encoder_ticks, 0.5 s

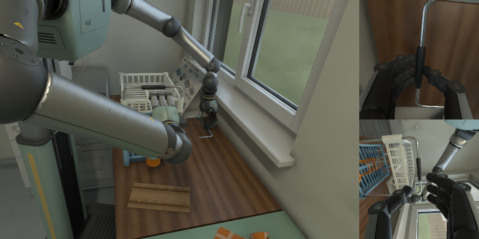R joints 70 62 -111 105 -9 63 42, 364 -99 359, -35 94 -1, 0 1 100, 28, tips 0 -23 145, 23 22 147, 0 22 147, -23 22 147. L joints 60 43 -93 68 -56 -10 130, 550 336 63, 5 -4 -100, -95 -32 -3, 11, tips 0 16 144, 23 -13 147, 0 -13 147, -23 -13 147. Torso joints 921. Base. Camera 481 -762 689, -6 87 -49, 99 11 8
2843,2748,787,3243,1951,2769,2531,28,0,-23,145,23,22,147,0,22,147,-23,22,147,2733,2540,989,2822,1414,1936,3529,11,0,16,144,23,-13,147,0,-13,147,-23,-13,147,921,0,0,2048

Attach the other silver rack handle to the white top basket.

2842,2747,788,3241,1951,2770,2532,27,0,-23,145,23,22,147,0,22,147,-23,22,147,2713,2855,1062,3211,1562,1971,3382,0,0,3,139,23,-6,144,0,-7,145,-23,-7,145,921,0,0,2048
